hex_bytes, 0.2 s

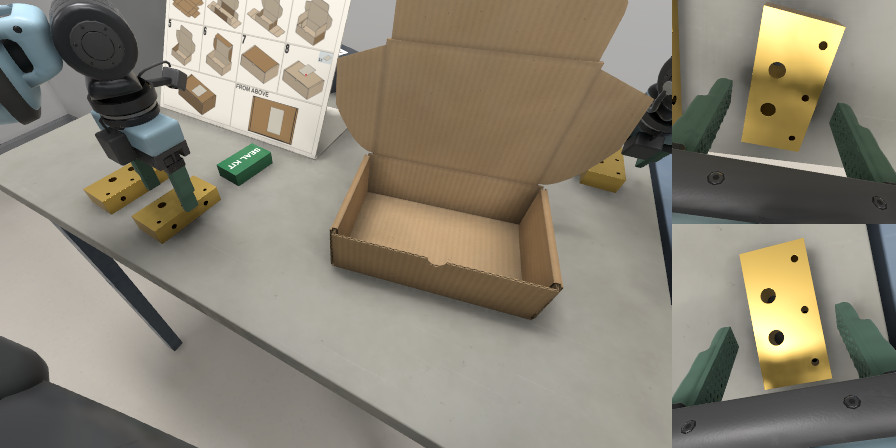R 471 321 465, 26 83 49, 88 0 -47, 77. L -248 320 365, -1 100 -1, 84 0 -55, 77. Base. Head 19 47. Camera 370, 0 73 68, 100 0 0

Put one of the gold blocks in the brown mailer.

8027FD9048008008004DE8048069048008008004CF800800800800800
